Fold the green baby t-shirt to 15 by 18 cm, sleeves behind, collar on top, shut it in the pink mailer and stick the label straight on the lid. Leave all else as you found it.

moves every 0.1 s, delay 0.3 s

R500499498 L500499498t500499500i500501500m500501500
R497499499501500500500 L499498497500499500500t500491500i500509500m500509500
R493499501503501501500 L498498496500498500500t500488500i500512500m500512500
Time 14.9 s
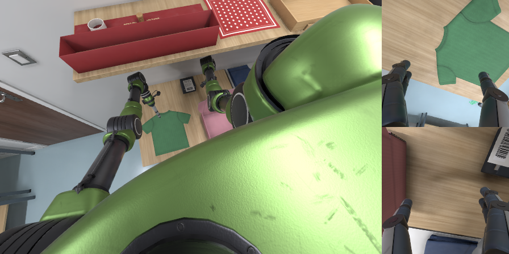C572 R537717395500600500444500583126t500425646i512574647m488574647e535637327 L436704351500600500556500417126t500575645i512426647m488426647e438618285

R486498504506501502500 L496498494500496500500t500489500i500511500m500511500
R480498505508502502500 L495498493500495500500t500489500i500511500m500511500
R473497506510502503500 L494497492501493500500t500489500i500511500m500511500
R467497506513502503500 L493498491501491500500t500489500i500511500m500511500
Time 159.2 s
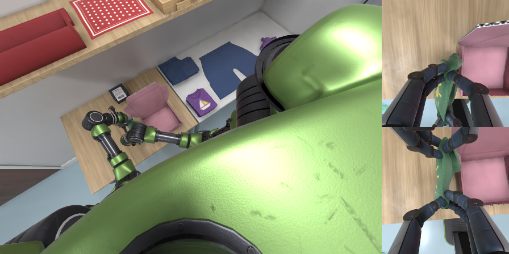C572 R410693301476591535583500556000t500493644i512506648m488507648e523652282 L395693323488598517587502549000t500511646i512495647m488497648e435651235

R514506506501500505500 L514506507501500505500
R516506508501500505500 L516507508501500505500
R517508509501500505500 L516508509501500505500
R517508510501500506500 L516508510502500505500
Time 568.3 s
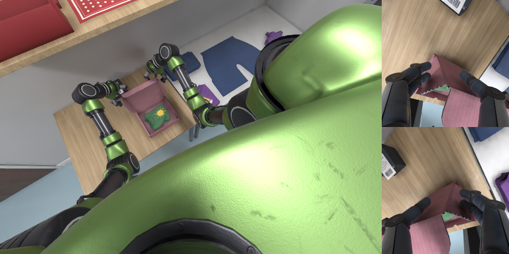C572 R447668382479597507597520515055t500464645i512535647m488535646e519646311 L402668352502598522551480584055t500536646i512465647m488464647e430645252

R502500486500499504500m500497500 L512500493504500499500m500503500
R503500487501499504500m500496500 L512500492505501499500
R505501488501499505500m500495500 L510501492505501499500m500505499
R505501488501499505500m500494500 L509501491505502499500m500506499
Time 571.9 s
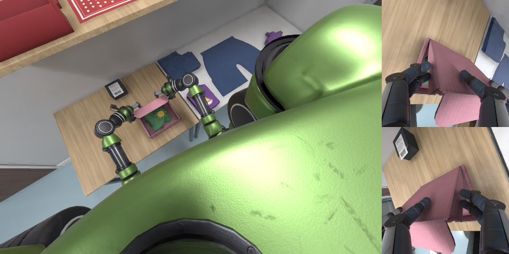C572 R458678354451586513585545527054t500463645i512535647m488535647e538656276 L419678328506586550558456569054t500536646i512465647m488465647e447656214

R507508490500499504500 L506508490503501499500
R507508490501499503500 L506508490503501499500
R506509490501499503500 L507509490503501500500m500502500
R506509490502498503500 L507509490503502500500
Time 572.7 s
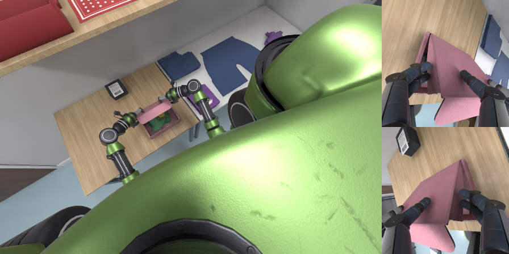C572 R461683348444582512581550530055t500463645i512535647m488536647e542656268 L423683322509583556558450564055t500536646i512465647m488464646e451655206

R506510491503498502500 L506510491503502501500
R505510491502498502500 L506510492503502502500
R505510491502498502500m500497500 L506510492503502502500m500503500
R505510491502498502500 L506510492503502501500
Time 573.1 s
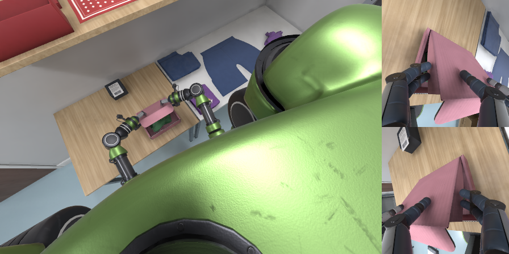C572 R463686345442580513579552534055t500463645i512535647m488536646e543655265 L425686319509581558561449561055t500536646i512465647m488464647e454655202

R505510491502498502500 L506511492503502501500
R505510491502498502500t500500501 L506511492
R505511492502498502500 L506511492502501501500m500504499
R505511492502498502500m500496500 L506511492502502502500
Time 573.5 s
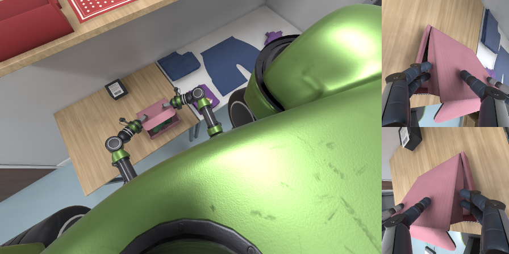C572 R465690343439578514577552537055t500463645i512535647m488536646e544655261 L427690317509579561563448558055t500537646i512465647m488464647e456654199

R504511493502498502500 L505511493503502502500
R504511493502498502500t500501499 L505511494503503501500
R504512493502498501500m500496500 L505511494503503501500
R504512493502498501500 L505511494
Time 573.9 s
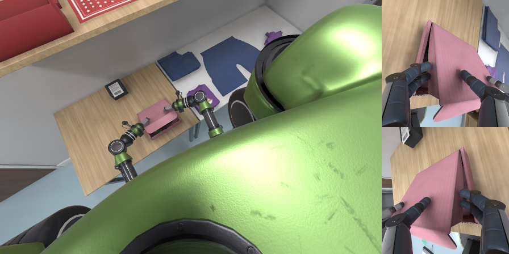C572 R467694340437577515574553541055t500463646i512535647m488536646e545654259 L428694314509577563565448555055t500537646i512465647m488464647e458654197

R504512493502497502500 L504512494502502501500
R504512494502497502500m500496500 L504512494502503501500
R503511495 L504511495502503501500
R503510496501498501500m500496500 L503509496502502501500
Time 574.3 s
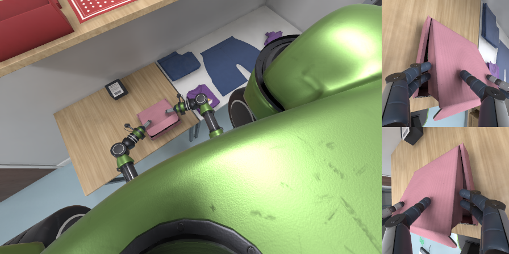C572 R468698338436575515572553544055t500463645i512535647m488536647e545654257 L430698312510575565568447551055t500537646i512465647m488464647e459654195

R502507496 L502507497
R502505497501499501500 L502505498501501500500
R501503498 L501503498
L501501499
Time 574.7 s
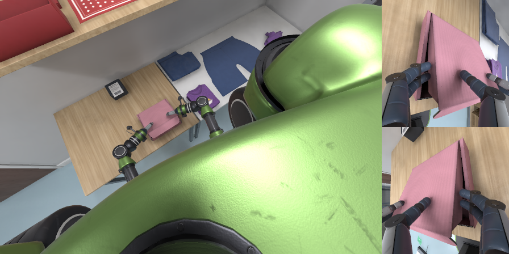C572 R469702336434573514570554547055t500463645i512535647m488536647e545654256 L431702311511574567570447547055t500537646i512465647m488464646e459653195

Lm500504500
hold
hold
R500499499501499498500t500500501 L500499500499500502500t500500499
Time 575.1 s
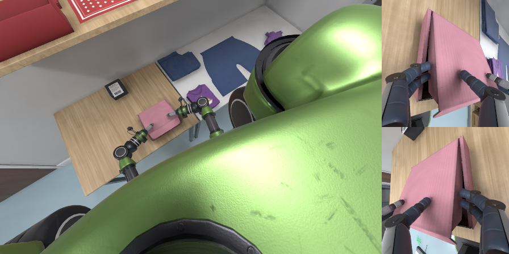C572 R469704336433573514569554549055t500463645i512535647m488535647e545654256 L431703310512573567571446546055t500537646i512465647m488464647e460653195

R500498500501499496500 L500498500497501503500
R500497500502499495500 L500497499495501505500
R500497500502500495500t500501500 L500497499494501505500
R500497499503500494500 L501497499493501506500
R500497499503500493500 L501496500493501506500m500504499
R500496499502499493500 L501497500493501506500
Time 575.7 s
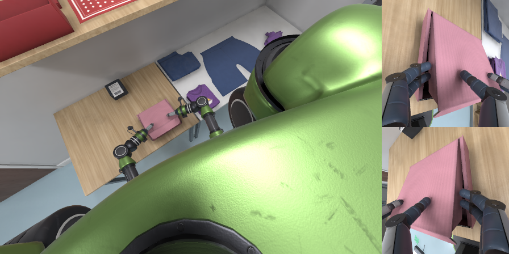C572 R470703336436575515570551550055t500463646i512535647m488535647e545654257 L431703310510576565573450547055t500537645i512465647m488465647e459653195

R501496500502499493500 L500497499493501506500t500499501
R501496500502499493500 L500497499493500506500
R500495500502500493500m500497499 L500497499493500505500t500498501
R500495499502500493500 L500497500493500505500
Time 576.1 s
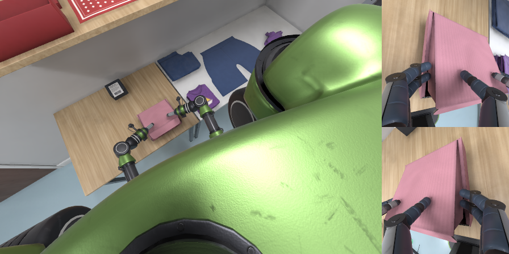C572 R470702336441579517574544551055t500463646i512535647m488535647e546654256 L431702310505581559576459550055t500537645i512465647m488465647e458654195

R500495499501500493500m500500499 L500498500494500504500m500501500
R500495499501500493500m500502500 L500498500496500503500t500497500m500498501
R500495499500500493500 L500499499497501502500m500497501
R500493499500501493500m500502501
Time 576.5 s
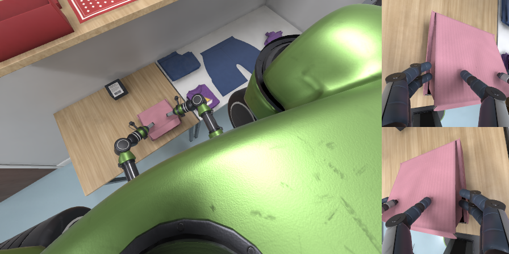C572 R470701336449584518577535553053t500464646i512535647m488533646e547654257 L431701310500586551579469553055t500538646i512465647m488467646e456654195

R500492498499503493500 L501500499498501501500
R500489496498504493500
R500488494498505493500 L501499499499500501500
R500486493497507493500
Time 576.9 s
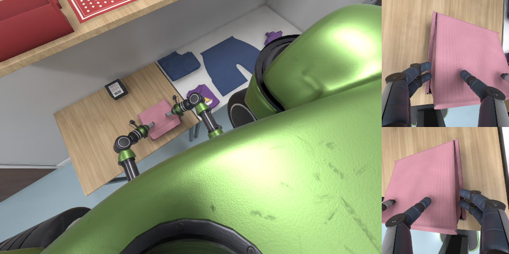C572 R470699336456588519580528553054t500464646i512535647m488535646e547654258 L431701310497588547580474554055t500537646i512465647m488465647e455654196

R500485492497509493500 Lt500498499
R499485492496510493500 L500500499499500500500
R499486491495511494500 Lt500499499
R499488491495511495500
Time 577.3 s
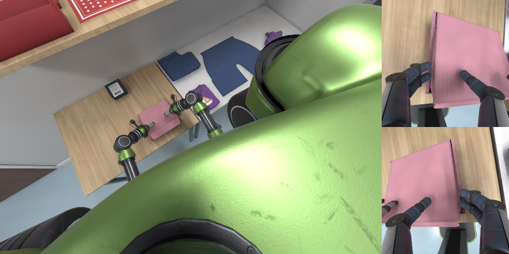C572 R470696335464591519585523548054t500464646i512535647m488535647e548654258 L431701310497589546580475554054t500536646i512465647m488465647e455654196

R500491490495511496500 Lt500501500
R499494489495511496500
R499497488494512497500
R499499487494514498500 L501499500
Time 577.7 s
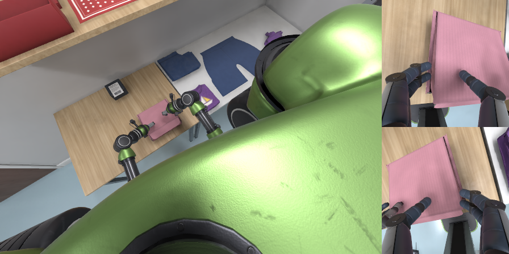C572 R470691332476595517592517534054t500464646i512535647m488535647e550654259 L431701310497589545580475554053t500535645i512465647m488465647e455654197

R499500485494515499500
R498500484494516499500
R498501482494516499500
R497501483494516499500
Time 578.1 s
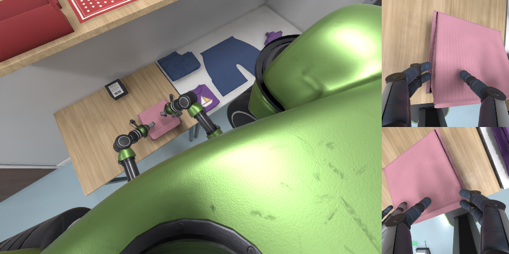C572 R470690329481597514597515521054t500464646i512535647m488535647e552654259 L431701310497589545580475554054t500536645i512465647m488465647e455654197

R497501484495515500500 L500499499499500500500
R497502486495514500500
R498503488496512501500
R498504491497510501500
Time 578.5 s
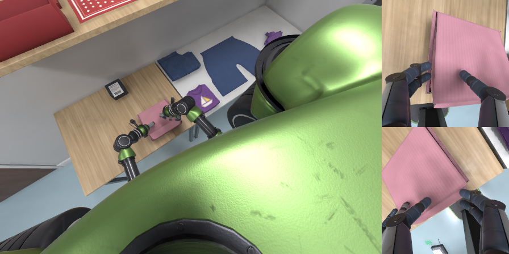C572 R469690322486599510599514498054t500464646i512535647m488535647e556653258 L431701310497589545580476554054t500536645i512465647m488465647e455654197

R498506494498509502500 L500500500499500501500
R497511496498508504500
R498514497499507505500
R498515497500506506500 L500499500499501500500t500501501
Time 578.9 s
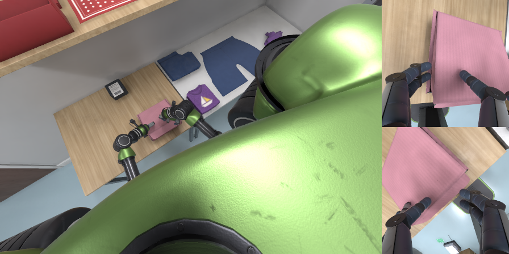C572 R468691318487599507597514482054t500464646i512535647m488535647e559652258 L431701310497590544580476554054t500536645i512465647m488465647e455654197

R499514498500505506500 L499496501498501501500
R499510499 L494490505495502501500
R500506499500502502500 L489483509493502502500
L483479514490503503500
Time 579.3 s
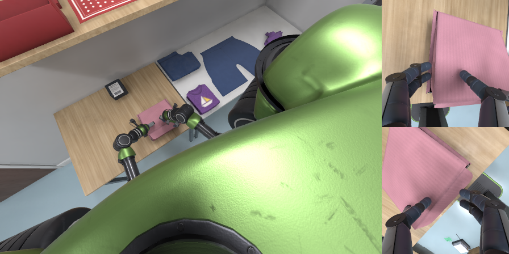C572 R467695317482598506594519473054t500464646i512535647m488535647e562651257 L431701310496590543581477554054t500536645i512465647m488465647e454654198

L481478518489503503500
Rt500499500 L483483522490503503500
L487490525492503503500
L492498530493503503500
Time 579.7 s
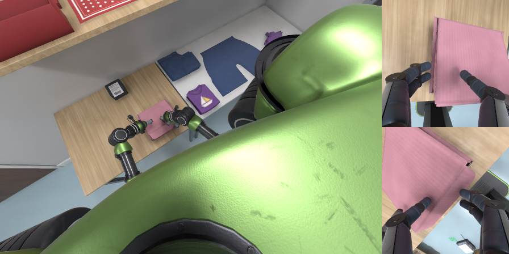C572 R466698317479597507593522470054t500464646i512535647m488535647e563651256 L427696313495593536583483554055t500537646i512465647m488465647e451655205

L497502536494504504500
L502505541495504504500
L505507544495503503500
Rt500500499 L507508544496503502500
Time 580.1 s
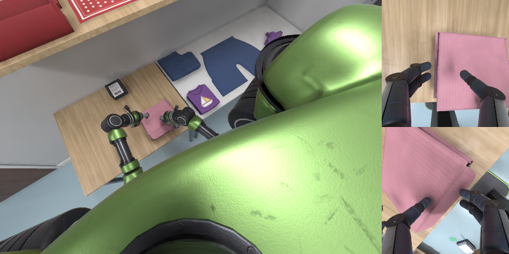C572 R466698317479597507593522470055t500463646i512535647m488535647e564651256 L422692321493596526585492552055t500537646i512465647m488465647e445655220

L508509542497503501500
L508509539498503500500
L509509536498503499500
Rt500500501 L510510536498503499500
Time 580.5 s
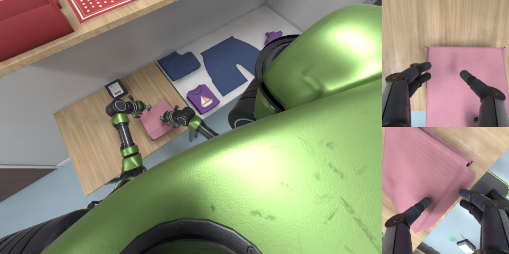C572 R466698317479597507593522470055t500463646i512535647m488535647e564651256 L423694334490597520587498549055t500537646i512465647m488465647e440652236

L511510536498503499500
L512511535498503499500
L512511532498503499500
L511511528498502499500
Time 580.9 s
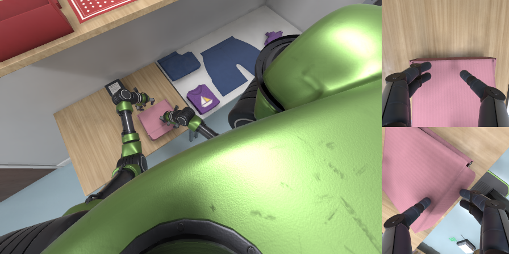C572 R466698316479597507593522470055t500463645i512535647m488535647e564651255 L426698349491598517589500546055t500537646i512465647m488465647e438647250

L511511524499502499500
L510510518499501499500
L508510512
L506509507
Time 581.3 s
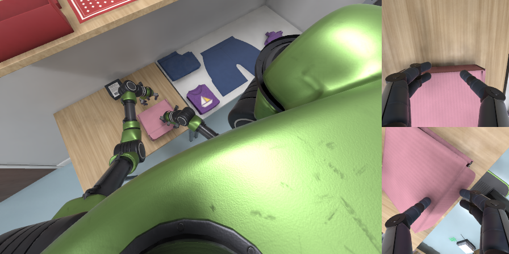C572 R466698316479597507593522470055t500463646i512535647m488535647e564651255 L430703362493599513591501542055t500537646i512465647m488465647e437640263

L505510503
Rt500501499 L504509502
L504509501
L504508500
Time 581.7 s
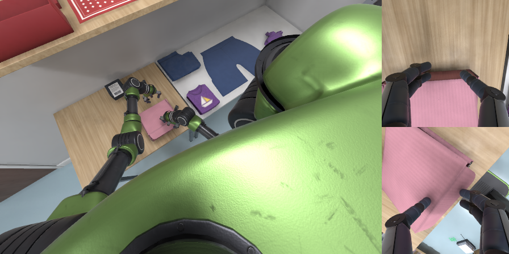C572 R466698316479597507593522470055t500463646i512535647m488535647e564651255 L433707368494599512591500541055t500537646i512465647m488465647e437634270

L504508500
L504507499
L504506499
L504506498
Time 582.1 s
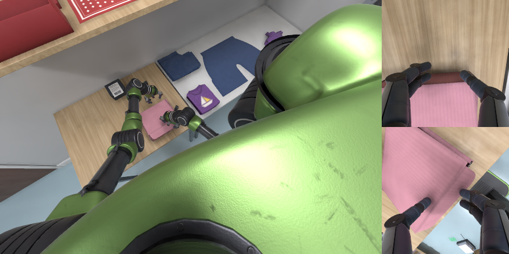C572 R466698316479597507593522470054t500464645i512535647m488535647e564651255 L435711369494599512591500541055t500537646i512465647m488465647e437633272

Rt500500501 L503506497
L503506496
L503506496
L503505496
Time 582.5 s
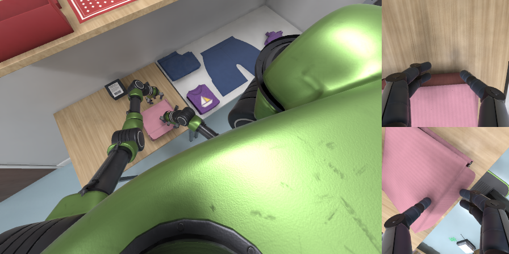C572 R466698316479597507593522470054t500464645i512535647m488535647e564651255 L436713369494599512591500541055t500537646i512465647m488465647e437632273

L503505496
L502503496
hold
hold
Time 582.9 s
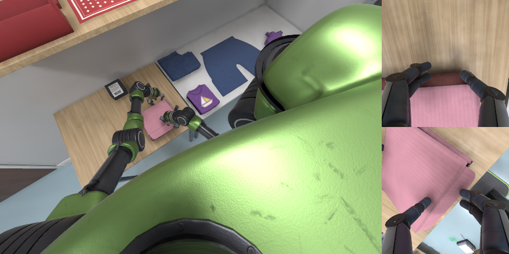C572 R466698316479597507593522470054t500464646i512535647m488535647e564651255 L437715368494599512591500541055t500537646i512465647m488465647e438632273

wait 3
R499500499
Rt500500499
hold
hold
R500500499501500502500t500499500
R500501499501500503500
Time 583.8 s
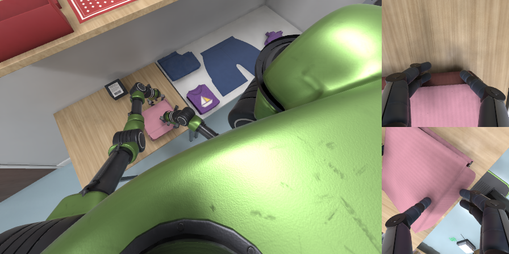C572 R466698316479597507593522470054t500464645i512535647m488535647e564651255 L438717367494599513591500541055t500537646i512465647m488465647e438633272

R500502499501500503500
R499502500501500503500
R499503501502500504500
R499503501502500505500t500500501
